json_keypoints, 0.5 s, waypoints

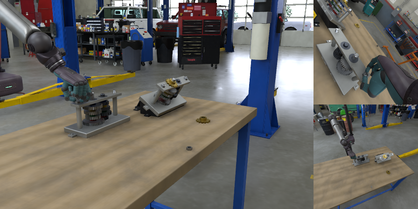R 635 60 973, -1 -1 -100, 90 44 -1, 5, tips 18 32 106, 18 61 108, 7 44 67, -9 40 59, -21 40 54. Base. Camera 1447 -638 1256, -54 80 -27, 83 56 0
{"arm": {"points": [635.9, 61.3, 1093.0, 623.8, 54.8, 973.1, 646.4, 65.9, 972.9], "thumb": [18.0, 32.4, 105.6], "index": [17.9, 61.2, 108.1], "middle": [6.6, 44.0, 66.6], "ring": [-9.4, 39.8, 59.1], "little": [-21.1, 39.8, 53.9]}, "base": [0.0, 0.0, 0.000]}

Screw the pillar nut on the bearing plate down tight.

{"arm": {"points": [632.9, 61.2, 1092.1, 622.9, 63.6, 972.1, 642.1, 57.8, 972.1], "thumb": [18.6, 39.4, 102.0], "index": [20.0, 51.9, 103.3], "middle": [6.6, 44.5, 63.3], "ring": [-10.4, 40.8, 57.5], "little": [-21.3, 41.1, 51.4]}, "base": [0.0, 0.1, 0.000]}
